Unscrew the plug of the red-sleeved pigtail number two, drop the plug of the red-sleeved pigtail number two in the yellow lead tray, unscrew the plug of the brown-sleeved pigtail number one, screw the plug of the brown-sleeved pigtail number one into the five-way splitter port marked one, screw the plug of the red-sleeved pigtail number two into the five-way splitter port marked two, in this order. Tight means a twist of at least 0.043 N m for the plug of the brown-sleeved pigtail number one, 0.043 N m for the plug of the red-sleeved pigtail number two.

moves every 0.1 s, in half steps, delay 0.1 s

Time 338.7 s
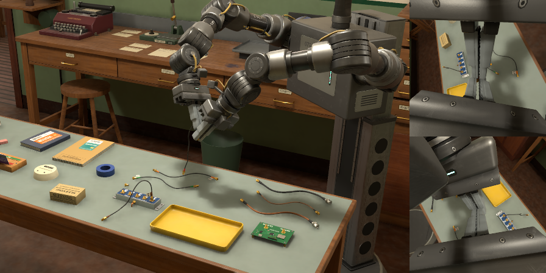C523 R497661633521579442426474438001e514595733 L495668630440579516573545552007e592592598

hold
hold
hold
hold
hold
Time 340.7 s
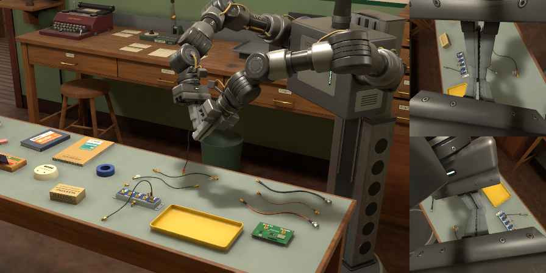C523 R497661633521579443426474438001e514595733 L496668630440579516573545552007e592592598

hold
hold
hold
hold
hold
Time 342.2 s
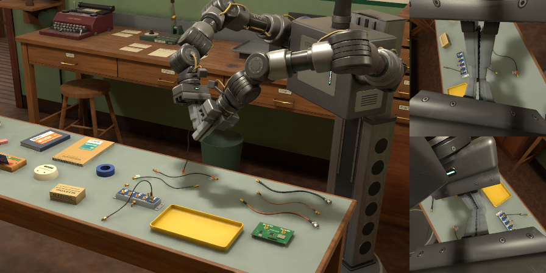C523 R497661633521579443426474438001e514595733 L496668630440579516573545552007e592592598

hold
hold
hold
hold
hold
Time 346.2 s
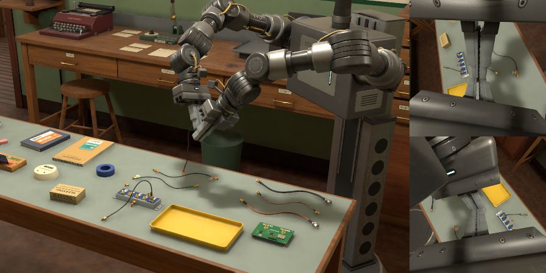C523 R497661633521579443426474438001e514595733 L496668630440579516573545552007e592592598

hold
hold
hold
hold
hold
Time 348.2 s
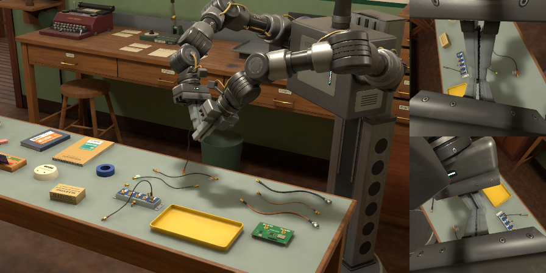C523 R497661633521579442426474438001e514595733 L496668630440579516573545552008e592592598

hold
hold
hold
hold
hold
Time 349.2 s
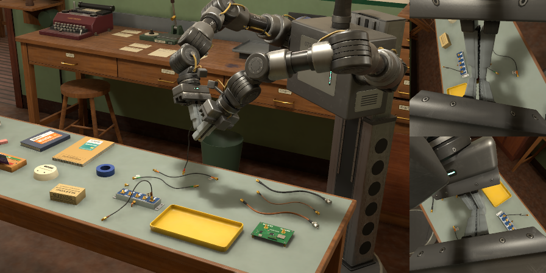C523 R497661633521579442426474438001e514595733 L496668630440579516573545552007e593592598

hold
hold
hold
hold
hold
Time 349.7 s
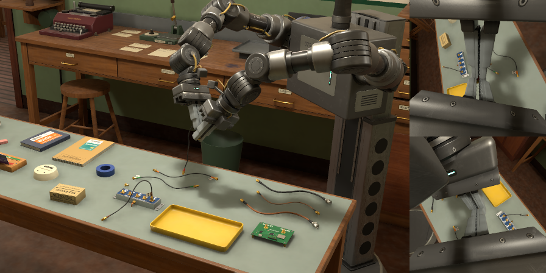C523 R497661633521579442426474438001e514595733 L496668630440579516573545552007e593592598

hold
hold
hold
hold
hold
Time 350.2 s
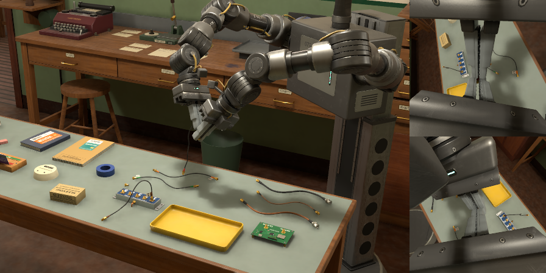C523 R497661633521579442426474438001e514595733 L496668630440579516573545552007e593592598

hold
hold
hold
hold
hold
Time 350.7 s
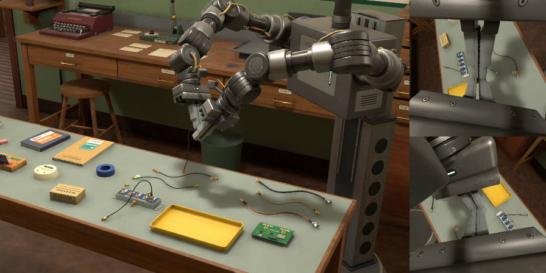C523 R497661633521579442426474438001e514595733 L496668630440579516573545552007e593592598

hold
hold
hold
hold
hold
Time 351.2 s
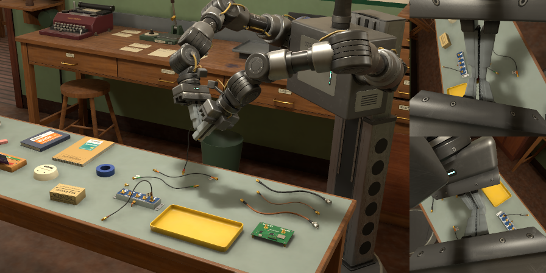C523 R497661633521579442426474438001e514595733 L496668630440579516573545552007e593592598

hold
hold
hold
hold
hold
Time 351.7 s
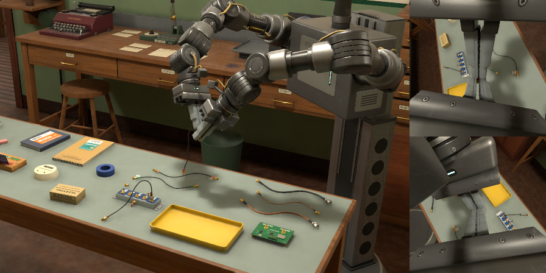C523 R497661633521579442426474438001e514595733 L496668630440579516573545552007e593592598

hold
hold
hold
hold
hold
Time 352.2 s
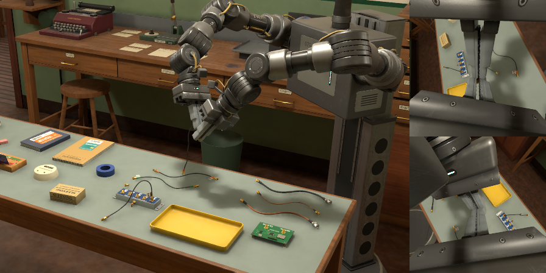C523 R497661633521579442426474438001e514595733 L496668630440579516573545552007e593592598

hold
hold
hold
hold
hold
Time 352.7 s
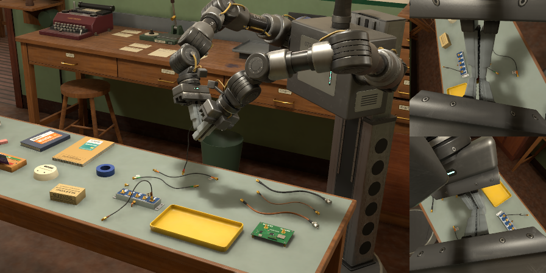C523 R497661633521579442426474438001e514595733 L496668630440579516573545552007e593592598

hold
hold
hold
hold
hold
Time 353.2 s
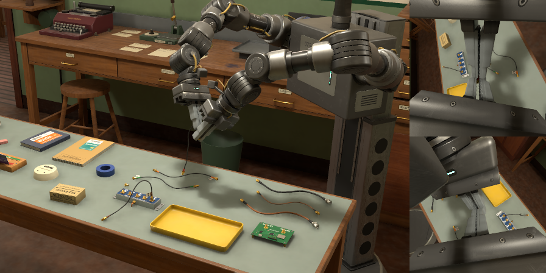C523 R497661633521579442426474438001e514595733 L496668630440579516573545552007e593592598

hold
hold
hold
hold
hold
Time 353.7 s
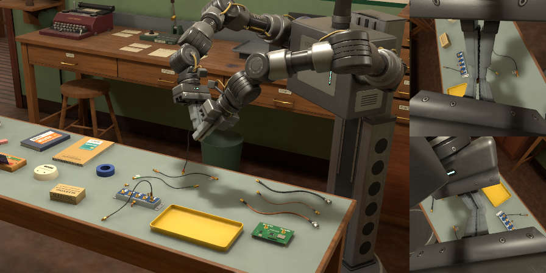C523 R497661633521579442426474438001e514595733 L496668630440579516573545552007e593592598

hold
hold
hold
hold
hold
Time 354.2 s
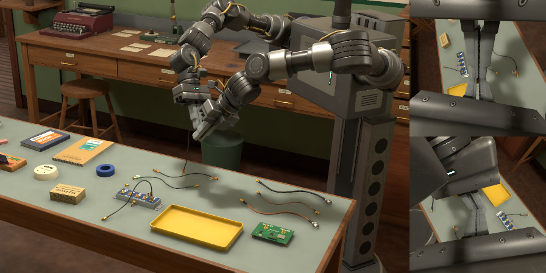C523 R497661633521579442426474438001e514595733 L496668630440579516573545552007e593592598

hold
hold
L500500500500500500510
L500500500500500500507
L502500500
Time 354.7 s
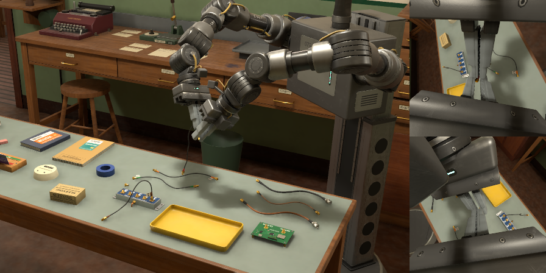C523 R497661633521579442426474438001e514595733 L496668630440579516573545552015e593592598

hold
hold
hold
hold
hold
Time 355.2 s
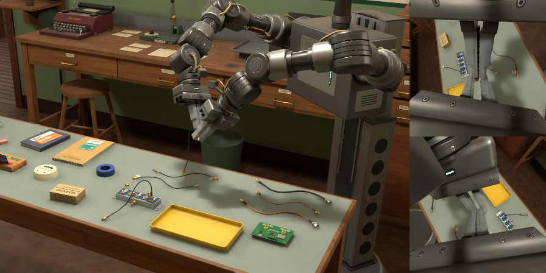C523 R497661633521579442426474438001e514595733 L496668630440579516573545552014e593592598

L502496500
L504492499500500500496
L506488499
L508488500
hold
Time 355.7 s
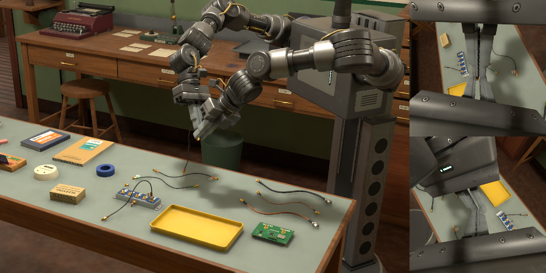C523 R497661633521579442426474438001e514595733 L497666630440579516573545552010e593592598

hold
hold
L500500500500500500489
hold
hold
hold
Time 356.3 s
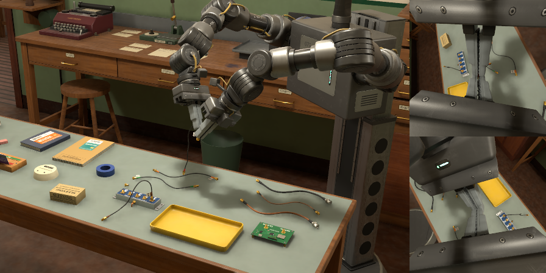C523 R497661633521579442426474438001e514595733 L497666630440579516573545552003e594591597

hold
hold
hold
hold
hold
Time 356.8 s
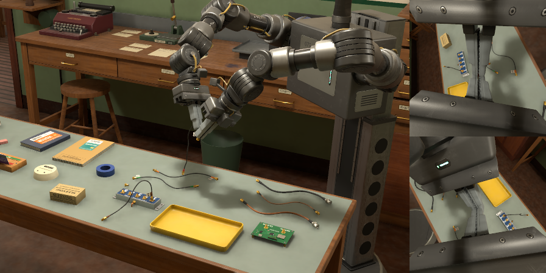C523 R497661633521579443426474438001e514595733 L497666630440579516573545552003e594591597

R500500500500500500513
hold
hold
hold
R500496502500500500503
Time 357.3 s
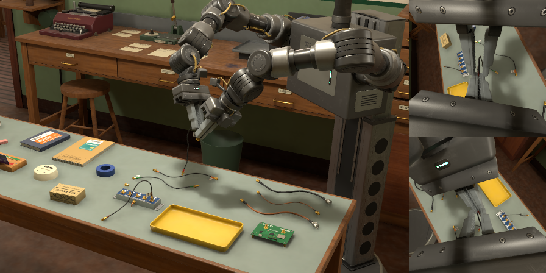C523 R497661633521579443426474438014e514595733 L497666630440579516573545552003e594591597

R498486510
R494476517
R493470525
R491472531498502500505
R491476541497506495500 L494498501502496500500
